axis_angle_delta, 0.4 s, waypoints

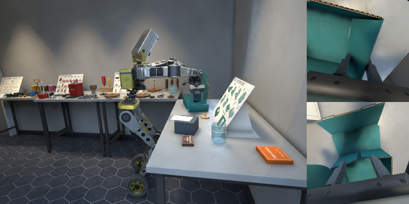R 495 -152 82, 1 1 -100, -100 0 -1, 64. L 508 74 56, 4 -3 -100, 0 100 -3, 39. Base. Camera 221 -1571 418, -5 97 -23, 100 4 -6

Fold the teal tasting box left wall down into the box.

right position: -0.2 -0.1 -1.4; rotation: -0.36 0.75 -0.55 1.6; gripper: 6.5
left position: -0.1 0.4 -2.0; rotation: 0.15 -0.99 0.01 11.6; gripper: 3.0
base: 0.0 0.0 0.0
